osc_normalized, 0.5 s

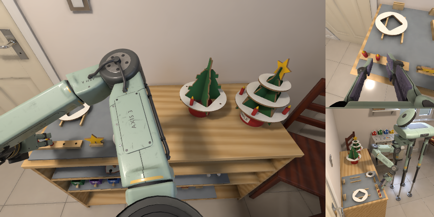R 570 429 103, 62 15 -77, 24 -97 1, 36. Base. Head -3 46. Camera 237 -3 595, 70 -4 -72, -5 -100 0

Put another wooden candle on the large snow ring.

[0.001, 0.035, -0.013, 0.005, -0.003, 0.009, 0.40, 0.000, 0.000, 0.000, 0.000, 0.000]
